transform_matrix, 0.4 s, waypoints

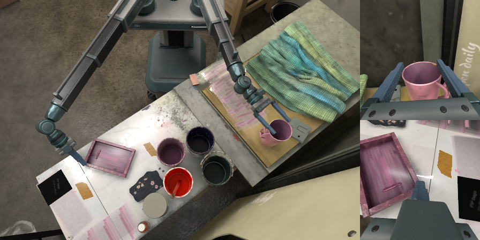R 957 -385 34, 48 48 -73, 71 -70 0, 0. L 802 491 196, 77 64 -5, 64 -77 1, 78. Camera 1162 90 1153, -36 -2 -93, -3 100 -1
right matrix: 0.513 0.710 0.483 0.957 0.520 -0.705 0.483 -0.385 0.683 0.003 -0.731 0.034; gripper: 0.000
left matrix: 0.035 0.637 0.770 0.802 0.037 -0.770 0.636 0.491 0.999 0.006 -0.051 0.196; gripper: 0.078

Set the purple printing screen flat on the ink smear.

right matrix: 0.500 0.713 0.492 0.956 0.509 -0.702 0.498 -0.385 0.700 0.001 -0.714 0.038
left matrix: 0.035 0.637 0.770 0.797 0.035 -0.771 0.636 0.486 0.999 0.005 -0.049 0.196; gripper: 0.080
